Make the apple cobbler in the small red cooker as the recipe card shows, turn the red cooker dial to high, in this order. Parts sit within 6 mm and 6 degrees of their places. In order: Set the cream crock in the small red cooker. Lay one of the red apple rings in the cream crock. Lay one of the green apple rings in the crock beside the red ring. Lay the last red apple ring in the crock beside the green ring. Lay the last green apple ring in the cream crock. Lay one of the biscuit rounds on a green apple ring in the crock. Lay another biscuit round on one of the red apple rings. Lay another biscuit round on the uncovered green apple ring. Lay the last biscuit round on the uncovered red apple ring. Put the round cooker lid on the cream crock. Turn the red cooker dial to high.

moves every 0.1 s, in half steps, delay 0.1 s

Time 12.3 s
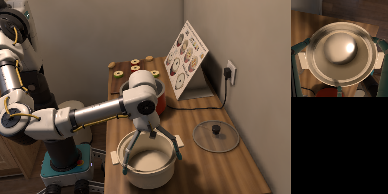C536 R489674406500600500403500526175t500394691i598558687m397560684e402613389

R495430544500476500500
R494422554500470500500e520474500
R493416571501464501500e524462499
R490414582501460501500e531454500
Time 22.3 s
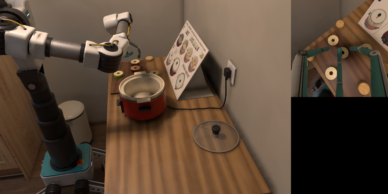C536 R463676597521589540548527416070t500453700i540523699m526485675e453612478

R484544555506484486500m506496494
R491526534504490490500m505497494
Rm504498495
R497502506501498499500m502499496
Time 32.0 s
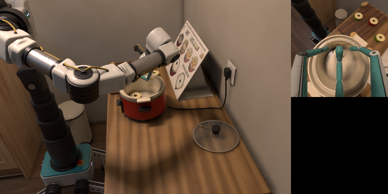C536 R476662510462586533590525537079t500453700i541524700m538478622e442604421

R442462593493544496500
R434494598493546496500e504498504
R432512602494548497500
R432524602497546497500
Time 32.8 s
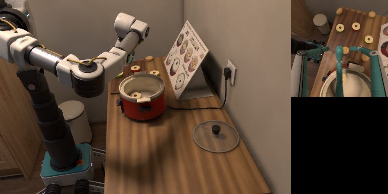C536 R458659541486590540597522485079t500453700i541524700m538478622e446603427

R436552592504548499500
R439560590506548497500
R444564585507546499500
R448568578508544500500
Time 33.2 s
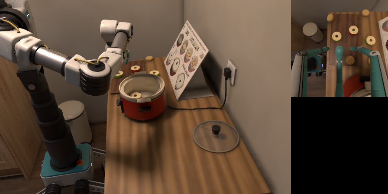C536 R448668557498590544589521460079t500453700i541524700m538478622e448609437

R454566567508540500500
R462560553507534499500
R473546541507526499500
R483528525
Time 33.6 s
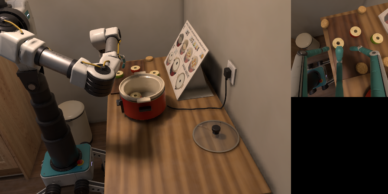C536 R441680569509588547577524441079t500453700i541524700m538478622e448619448

hold
hold
hold
hold
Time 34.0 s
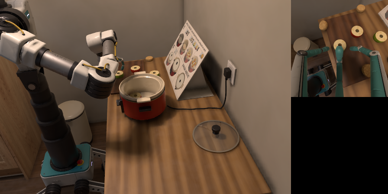C536 R439683572513587548573525436079t500453700i541524700m538478622e447623450

R501514510
R504530518
R505546526
R505548531
R504546527
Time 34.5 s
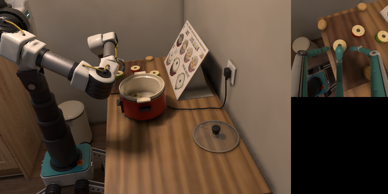C536 R440687575512587548573525436079t500453700i541524700m538478622e446625452

R504538524
R503528517
R501520513
R500512508
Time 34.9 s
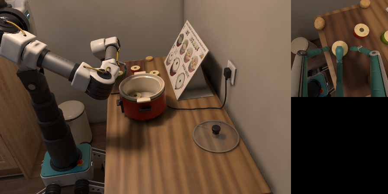C536 R441694578512587548573525436079t500453700i541524700m538478622e445628456

hold
hold
hold
Rt500509500i492495500
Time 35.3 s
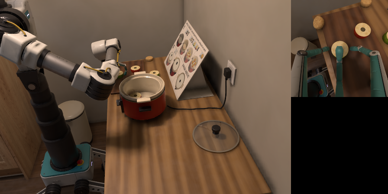C536 R441696580513587548573525436079t500453700i541524700m538478622e445629457

Rt500508500
Rt500508500i493496500
Rt500507500i493496500
Rt500508500i493495500
Ri493494499
Rt500505499
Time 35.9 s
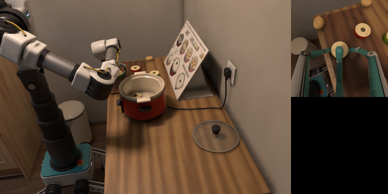C536 R441696580513587549573525436068t500463700i533521701m538478622e445629457

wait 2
R503482494500504500500i494494499
R507464485500506500500
R516438473500510500500
R520420464497512500500
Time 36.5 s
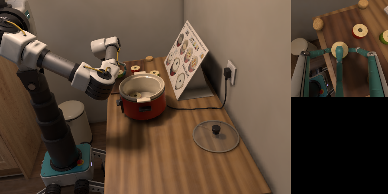C536 R442693578514586548571525435067t500463700i533521700m538478622e445628456

R528404454497514500500
R532396444497516500500
R538396433499518501500
R539398426499518501500
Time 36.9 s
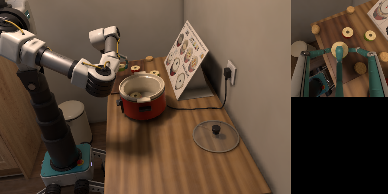C536 R447679571517587546567525430067t500463700i533521700m538478622e448620450

R545404420499518501500
R546410416497518500500
R548420409497518500500
R549428405500518500500
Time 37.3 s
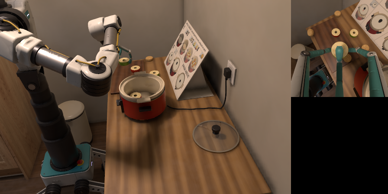C536 R456661555522587543557524422067t500463700i533521700m538478622e448611438

R552438399500518500500
R555446396500518500500e456456403
R555454393500518500500
R558464391499518499500
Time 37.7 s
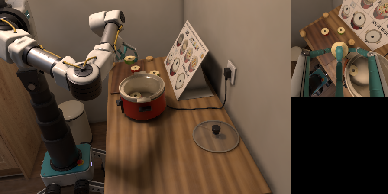C536 R466651537527587541549525416067t500463700i533521700m538478622e443603423

R560480389501518499500
R561498391500518497500
R555530402500516500500
R551562420499514499500
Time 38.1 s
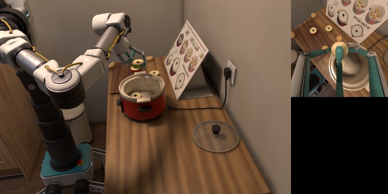C536 R477648518531587539540525412067t500463700i533521700m538478622e433598407

R539596451500510500500
R526616478
R513624499
R508622509e491540506
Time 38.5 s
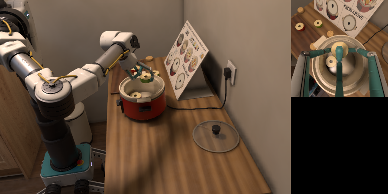C536 R484665510533587537535525410067t500463700i533521700m538478622e426602401

R505610511
R504592510
R501570507
R500546506
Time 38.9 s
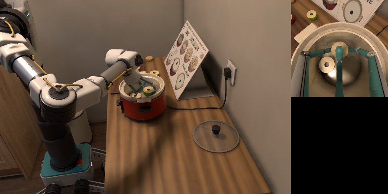C536 R485682511533587537535525410067t500463700i533521700m538478622e425609404

R499526501
hold
hold
hold
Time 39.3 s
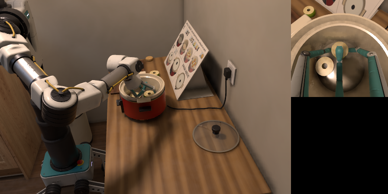C536 R486688511533587537535525410067t500463700i533521700m538478622e425612405

Rt500492500i507504500
Rt500491501i508505501
R497496503t500490501i509505501
Rt500495500i504501500
Rt500499499i500499499
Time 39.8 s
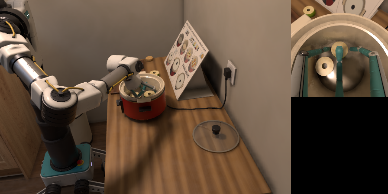C536 R486688511533587537535525410080t500453701i541526701m538478622e425612405

Rt500501499
Ri499499499
Rt500501500i500499499
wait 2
R497478500
R496456499
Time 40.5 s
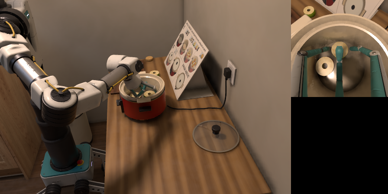C536 R486688511533587537535525410079t500453700i540524700m538478622e425612405

R493424496
R489404494
R487384496
R483374505500502500500
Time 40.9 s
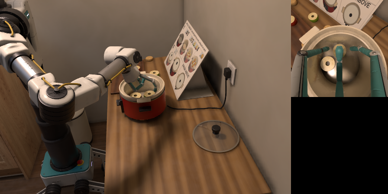C536 R485676510534587537535525410079t500453700i540524700m538478622e425608403

R475378532500504500500
R467396563500508500500
R460430597499512501500e571486568
R457462620499514501500
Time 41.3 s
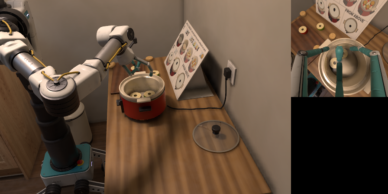C536 R481656516535586536532525409079t500453700i541524700m538478622e429602404

R457490631499516501500
R457510634499516499500
R458522632499516499500
R459532630499514499500
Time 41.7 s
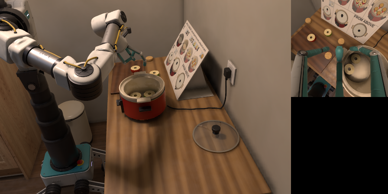C536 R474655537538587532523525406079t500453700i541524700m538478622e443603423

R460538628500514500500
R459544627501516499500
R459548627501516499500
R459554624501516499500
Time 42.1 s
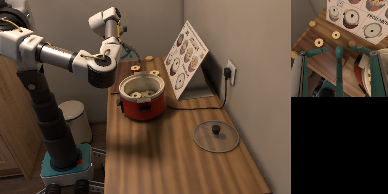C536 R468661556540587529516524404079t500453700i541524700m538478622e452609448

R460560620501516499500
R460566614500514497500
R462570604500514497500
R466566591500512497500
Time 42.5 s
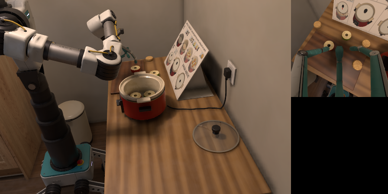C536 R462671576543587525507525403079t500453700i541524700m538478622e452617472

R472558572501510499500
R479546553503508497500
R485528531
R493512515501502499500
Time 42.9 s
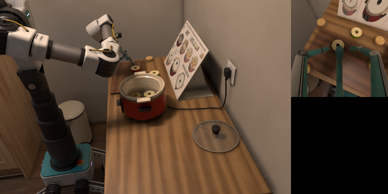C536 R457683590545586522500525403079t500453700i541524700m538478622e448623487

hold
R499500501
hold
R499502501
R506514506
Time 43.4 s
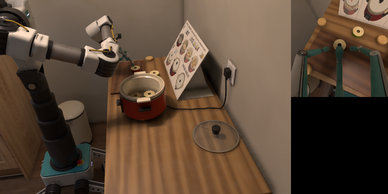C536 R456684591546586522500525403079t500453700i541524700m538478622e447624489

R514528509
R522542512
R524548513
R524544513
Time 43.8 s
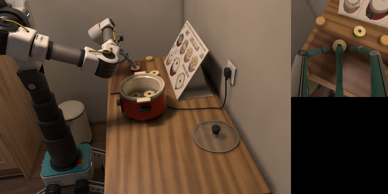C536 R459689592546586522500525403079t500453700i541524700m538478622e446625489

R518538513
R514528509
R508522509
hold
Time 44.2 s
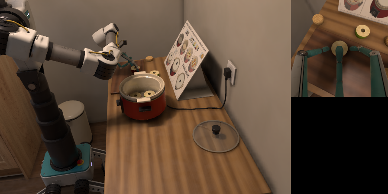C536 R463695594546586522500525403079t500453700i541524700m538478622e445627490

R501504504
hold
hold
Rt500509500i493496500
hold
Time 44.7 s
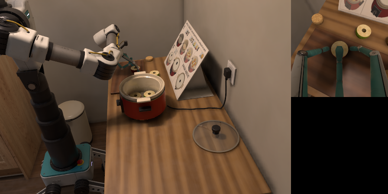C536 R463696595546586523500525403078t500454700i540523700m538478622e444628490

Rt500508500i493496500
Rt500508500i494496500
Rt500508499
Ri494495500
Rt500505499i494494499
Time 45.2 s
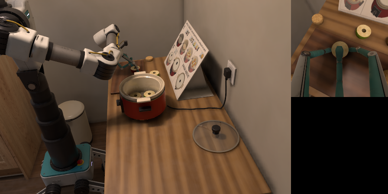C536 R463696595546586523500525403068t500463700i535521700m538478622e444628490

hold
Rt500504500
hold
hold
R499482493500506503500
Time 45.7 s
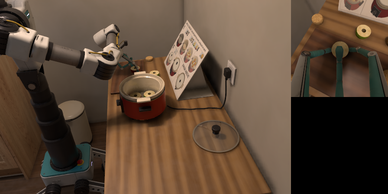C536 R463696595546586523500525403068t500463700i534521700m538478622e444628490

R503462483500512503500
R506434472500518506500
R509414461500524506500
R512396449498530507500e528450486
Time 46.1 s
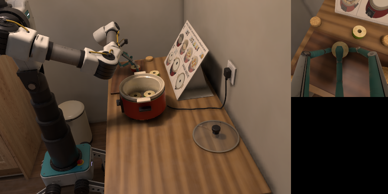C536 R464691592545587520494526403068t500463700i534522700m538478622e446626489

R515388441498536507500e536428485
R517386431497538506500e543406481
R518390424497540506500e543392475
R520396417497540506500e540380467
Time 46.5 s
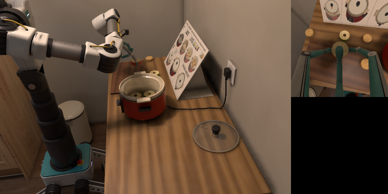C536 R467674582545589512475525406068t500463700i534522700m538478622e451615486

R520402411497542506500e533380459
R523410403496542504500e526378452
R524420396496542501500e519376442
R527432390496542501500e511378434
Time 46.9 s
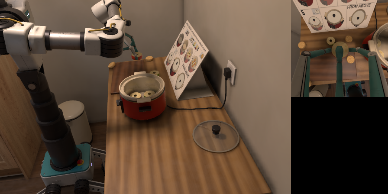C536 R470657566544590500453523415068t500463700i534522700m538478622e458595479

R527442384497542500500e503388425
R527456379497540500500e496410415
R527468376496540499500
R529480375494538497500
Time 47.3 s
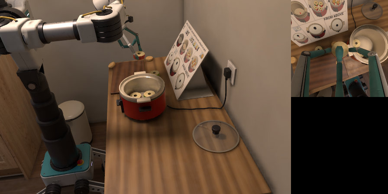C536 R475648548543590489436522427068t500463700i534522700m538478622e459576466

R530488373496538496500e481460412
R527504373494536494500e480468416
R527518376496536493500
R524548387496532493500
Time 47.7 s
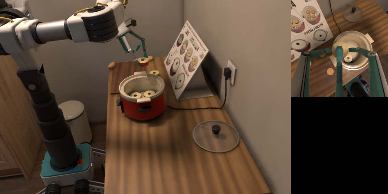C536 R481644522541588477420523445068t500463700i534522700m538478622e456569451

R525572403497528494500
R519600431497518494500
R512618458497512497500
R506626480
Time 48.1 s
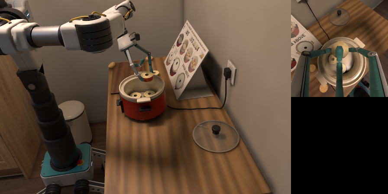C536 R486656504539587469412525459068t500463700i534522700m538478622e454574440

R504626493
R501614496e501556510
R501598499
R500572500
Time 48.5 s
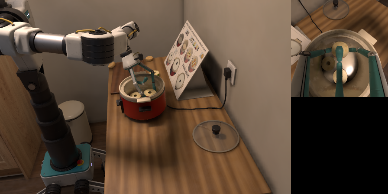C536 R487677501539586467411525461068t500463700i534522700m538478622e454585441

R500550500
R499524501
hold
hold
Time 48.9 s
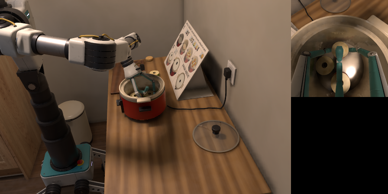C536 R488688500539586467412525461068t500463700i534522700m538478622e454590443

hold
hold
Rt500492500i505503500
Rt500490501i508504500
Rt500490501i508505500
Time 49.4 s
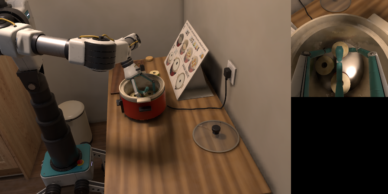C536 R488688501539586467412525461069t500461700i534522700m538478622e454591443

Rt500494499i503501500
Rt500498499i500499500
Rt500501499i499498500
hold
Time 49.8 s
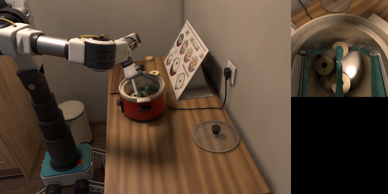C536 R488688501539586467412525461081t500452700i541525700m538478622e454591443

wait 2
R496478501
R493456504
R490424510
R487402515
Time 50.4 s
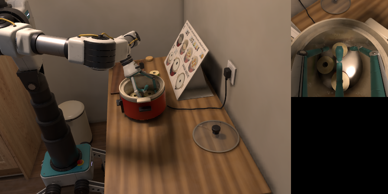C536 R487684501539586468412525461080t500452700i541524700m538478622e454589442

R487384527500496500500
R485378542500490503500
R488390571501482504500
R489410597503474506500e513452551
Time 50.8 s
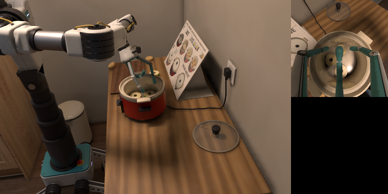C536 R485665506540587469413525458080t500452700i541524700m538478622e455581442

R493440619503466506500
R495464630503462506500
R498486636501458504500
R501504636503456503500
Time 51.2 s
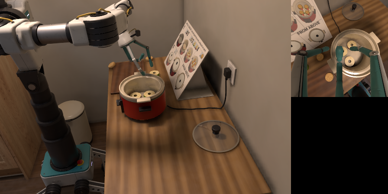C536 R484656523541588477420523444080t500452700i541524700m538478622e457574453

R499522634501454501500
R498536630503454500500
R498550624503454497500
R498564619503452497500
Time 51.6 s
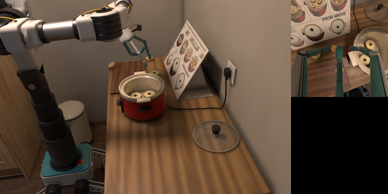C536 R485659550545589491440522423080t500452700i541524700m538478622e459576468

R497578612503452494500
R496586602503452494500
R494590589502456493500
R495590575502462493500e492548541
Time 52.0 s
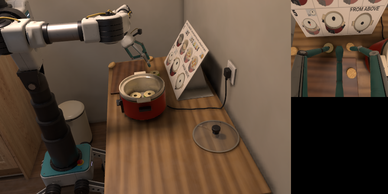C536 R484673569547588504464524410080t500452700i541524700m538478622e459584480

R495578558502470493500
R497562542502476493500
R497536525
hold
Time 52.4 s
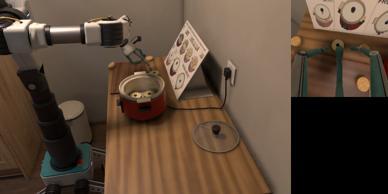C536 R484686579549586513481525405080t500452700i541524700m538478622e457591487

R499502504501498499500
hold
hold
R506514503
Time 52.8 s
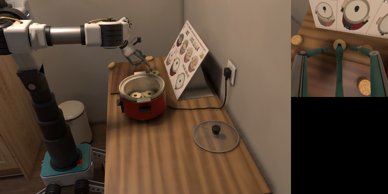C536 R484687580550586514483525405080t500452700i541524700m538478622e457592487

R515528504
R524544507
R528548509
R524544510
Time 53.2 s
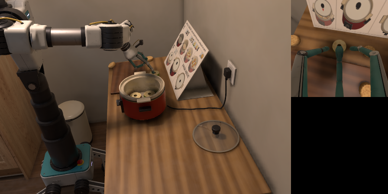C536 R487692581549586514483525405080t500452700i541524700m538478622e457595488

R520538509
R515526507
R511520503
R506512503
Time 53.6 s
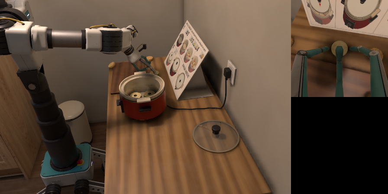C536 R491699582549586514483525405080t500452700i541524700m538478622e455600490

hold
hold
hold
Rt500509500i492495500
hold
